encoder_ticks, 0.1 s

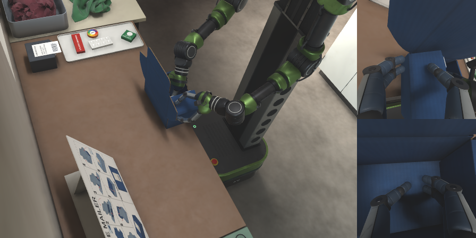R joints -26 -5 83 28 -48 89, 475 -33 23, 45 -12 -89, 4 -99 15, 21, tips 0 -19 145, 12 19 147, -12 19 146. L joints 12 -16 91 83 -71 34, 478 126 113, 71 -36 -61, -11 -91 41, 46, tips 0 32 146, 12 -32 147, -12 -31 147. Torso joints 772. Base. Camera 967 818 1223, -34 -48 -81, -90 41 14
1752,1992,2995,2365,1503,3063,21,0,-19,145,12,19,147,-12,19,146,2179,1869,3082,2988,1244,2436,46,0,32,146,12,-32,147,-12,-31,147,772,0,0,2048

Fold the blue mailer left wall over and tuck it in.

1749,2002,2963,2359,1512,3064,48,0,-47,149,12,19,147,-12,19,146,2143,1856,3103,2991,1329,2554,50,0,36,146,12,-32,147,-12,-32,147,770,0,0,2048
